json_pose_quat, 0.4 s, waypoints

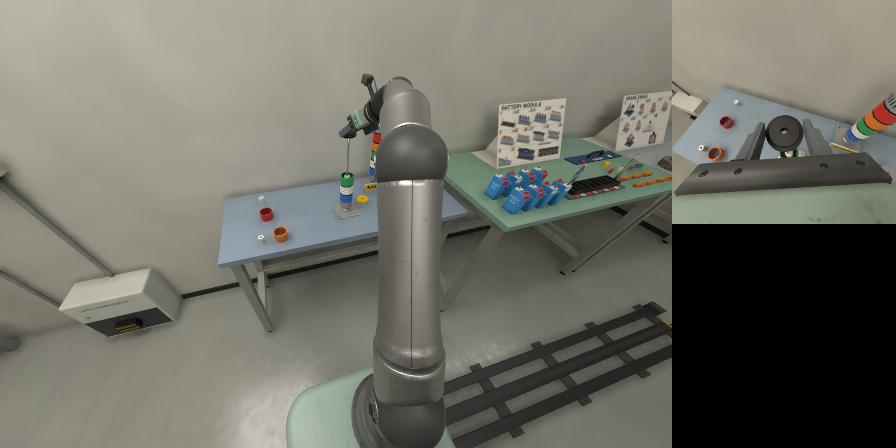R 743 -125 1095, 69 33 -64, 42 -91 0, 52. Base. Camera 12 128 1395, 70 -20 -69, -27 -96 0
{"arm": {"position": [0.743, -0.125, 1.095], "rotation": [0.093, -0.885, -0.195, -0.412], "gripper": 0.052}, "base": [0.000, 0.000, 0.000]}

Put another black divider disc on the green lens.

{"arm": {"position": [0.743, -0.125, 0.994], "gripper": 0.043}}
